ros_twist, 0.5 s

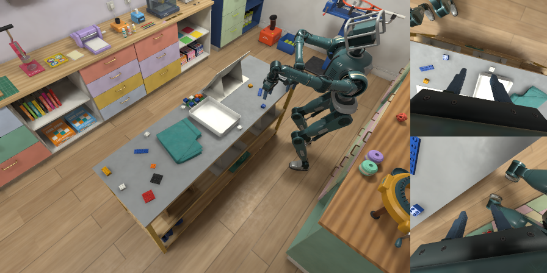R 367 49 906, -1 1 -100, -80 -60 0, 54. L 586 391 1115, 0 -1 -100, 51 86 -1, 54. Base. Camera 787 1542 2114, 10 -60 -80, -98 -18 1

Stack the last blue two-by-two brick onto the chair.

right_twist: {linear: {x: 0.000, y: 0.000, z: 0.000}, angular: {x: 0.00, y: 0.00, z: 0.00}}
right_gripper: {position: 0.054}
left_twist: {linear: {x: 0.000, y: 0.000, z: 0.000}, angular: {x: 0.00, y: 0.00, z: 0.00}}
left_gripper: {position: 0.054}
cmd_vel: {linear: {x: 0.097, y: 0.153}, angular: {z: -0.135}}
